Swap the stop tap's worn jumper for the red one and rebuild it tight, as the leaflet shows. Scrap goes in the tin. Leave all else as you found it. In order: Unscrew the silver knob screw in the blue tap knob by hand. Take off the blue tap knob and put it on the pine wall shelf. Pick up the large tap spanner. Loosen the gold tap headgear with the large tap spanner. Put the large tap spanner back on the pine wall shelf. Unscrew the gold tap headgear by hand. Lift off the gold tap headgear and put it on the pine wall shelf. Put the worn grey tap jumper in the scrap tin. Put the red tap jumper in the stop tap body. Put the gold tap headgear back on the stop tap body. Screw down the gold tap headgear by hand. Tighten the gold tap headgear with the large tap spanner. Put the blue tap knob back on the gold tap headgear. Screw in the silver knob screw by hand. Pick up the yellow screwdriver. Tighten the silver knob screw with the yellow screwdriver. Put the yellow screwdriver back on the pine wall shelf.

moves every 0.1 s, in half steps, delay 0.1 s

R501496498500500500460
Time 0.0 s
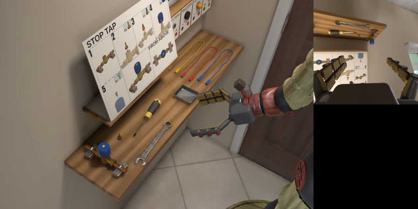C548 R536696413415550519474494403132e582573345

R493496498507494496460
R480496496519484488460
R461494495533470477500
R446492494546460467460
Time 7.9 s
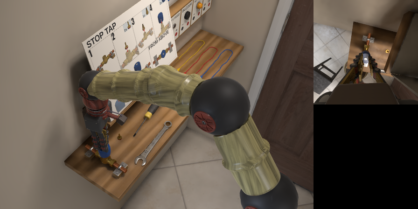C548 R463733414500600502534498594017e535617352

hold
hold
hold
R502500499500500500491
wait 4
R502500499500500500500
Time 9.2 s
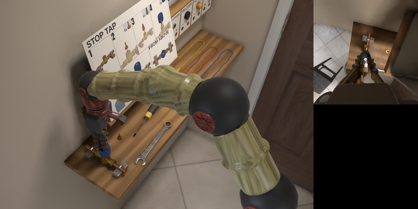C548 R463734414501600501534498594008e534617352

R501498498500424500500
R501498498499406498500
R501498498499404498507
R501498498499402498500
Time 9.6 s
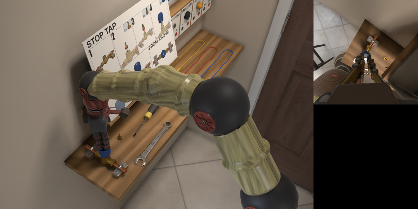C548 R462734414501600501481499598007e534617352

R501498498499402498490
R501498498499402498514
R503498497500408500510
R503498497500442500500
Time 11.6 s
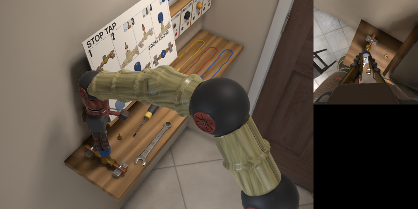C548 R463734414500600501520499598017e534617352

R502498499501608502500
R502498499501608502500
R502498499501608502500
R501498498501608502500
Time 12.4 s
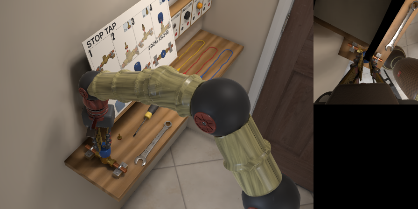C548 R463734414500600501598500481017e535617352

R502498499501608502500
R501498498501608502500
R501498498501608502500
R499498498501608502500
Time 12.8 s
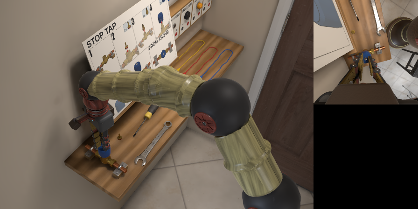C548 R463734414500600501556501417017e535618352

R500498500501608502500
R500498500501608502500
R502500499501600502492
R502500499502564501500
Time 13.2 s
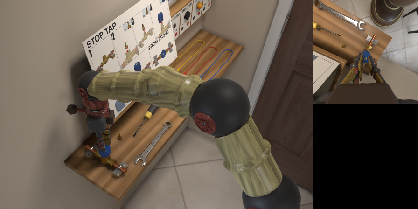C548 R462734414500600501473501404017e535618352

hold
R502500499500504500500
hold
hold
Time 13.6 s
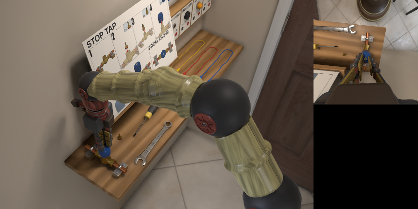C548 R462734414500600501454501411014e535618352

R502498499
R502498499502498499497
hold
R502498499500500500500
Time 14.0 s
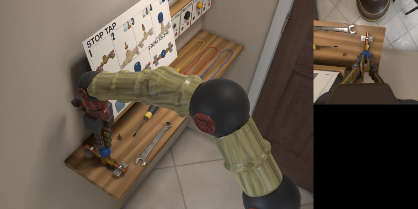C548 R462734414501600502455502411008e534618352

R502498499500494500500
R502498499500456500500
R504498499500416500500
R504498499499396498500
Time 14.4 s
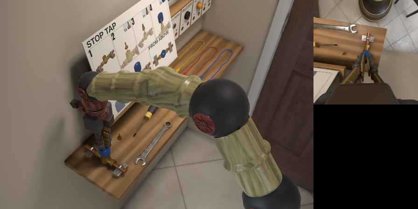C548 R462734414500600502474502403006e535618352

R502498499499394498500
R502498501499392498500
R502498501500392500500
R502498501500392500500
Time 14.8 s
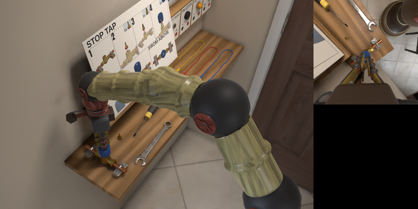C548 R463734414500600502549501413006e535618352

R501498502499392498500
R500498500501392498500
R500498500501392498500
R500498500499392498500
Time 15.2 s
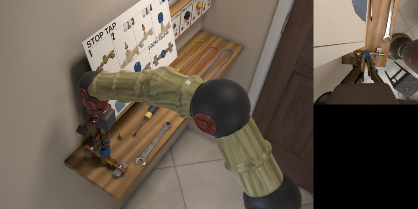C548 R463734414500600502596500472006e535618352

R500498500499392498500
R500498500500392500500
R500498500500392500500
R499498498499392498500
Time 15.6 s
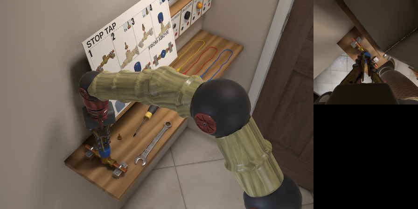C548 R463734414500600502592499539006e535618352

R499498498499392498500
R499498498499392498500
R499498498499392498500
R499498498501392498500
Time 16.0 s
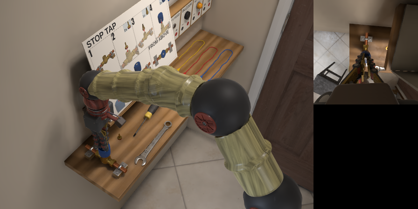C548 R463734414500600501538499592006e535618352

R499498496502394499500
R499498496500394500500
R501498496499392498500
R501498496499392498500
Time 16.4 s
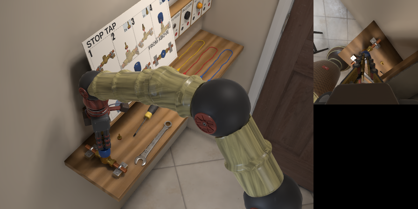C548 R463734414500600502454499589006e535618352

R501500496499398498511
R501500498499436498500
R501500498500474500500
hold
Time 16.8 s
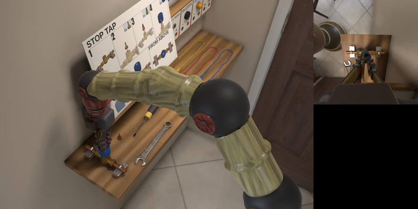C548 R462734414501600501413500549008e534618352

R503500497
hold
hold
hold
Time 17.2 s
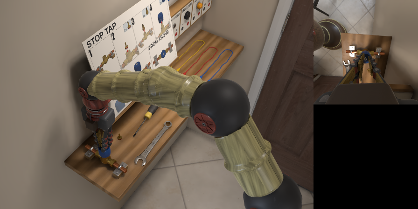C548 R462734414500600501412499548017e535618352

R503498497500546500500
R503498497500588500500
R502498499501608502500
R502498499501610502500
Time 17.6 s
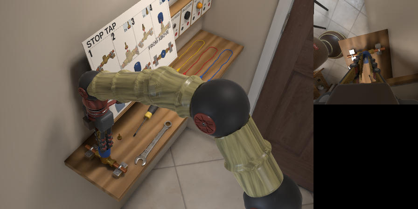C548 R462734414500600501445499584017e535618352

R502498499501610502500
R502498499501608502500
R502498499501608502500
R502498499501608502500
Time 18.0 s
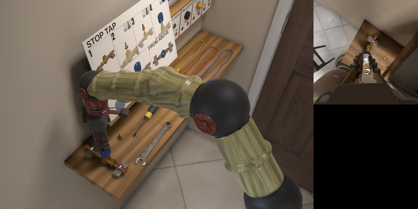C548 R463734414500600501511499599017e535618352

R502498499501608502500
R502498499501608502500
R502498499501608502500
R504498499501608502500
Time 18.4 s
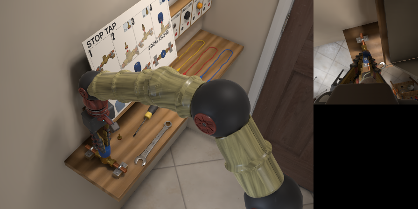C548 R463734414500600501584499555017e535618352

R504498499501608502500
R502498499501608502500
R502498499501608502500
R501498498501608502500
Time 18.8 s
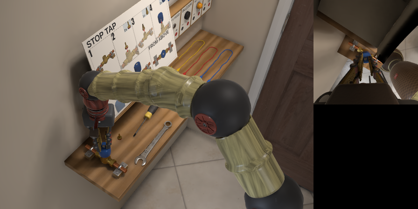C548 R463734414500600501599500490017e535618352

R501498498501608502500
R501498498501608502500
R502498499501608502500
R500498500501608502500
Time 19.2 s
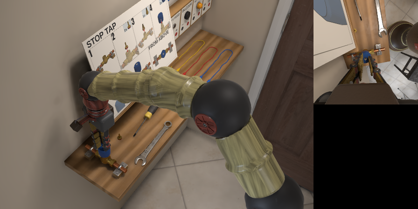C548 R463734414500600501564501423017e535618352

R500498500501608502500
R501498498501606502500
R501498498501606502500
R502500499501600502491
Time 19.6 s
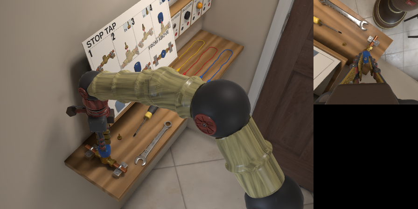C548 R463734414500600501482501402017e535618352

R502500499502566501500
R502500499
R502500499500504500500
hold
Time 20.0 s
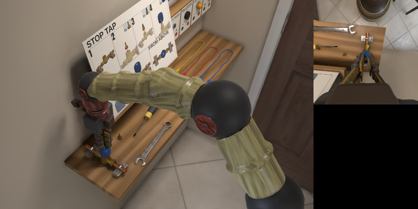C548 R462734414500600502454502411008e535618352

R502498499500500500497
hold
hold
R502498499500492500500
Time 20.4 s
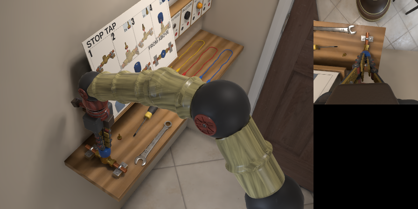C548 R462734414500600502454502411007e535618352

R502498499500456500500
R502498499500416500500
R502498499499396498500
R502498499499392498500
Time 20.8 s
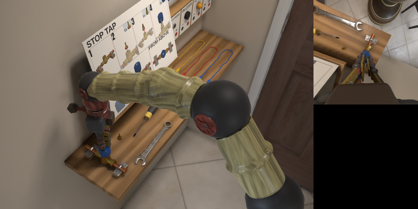C548 R463734414500600502502502400006e535618352

R502498501499392498500
R502498501500392500500
R502498501500392500500
R502498499499392498500
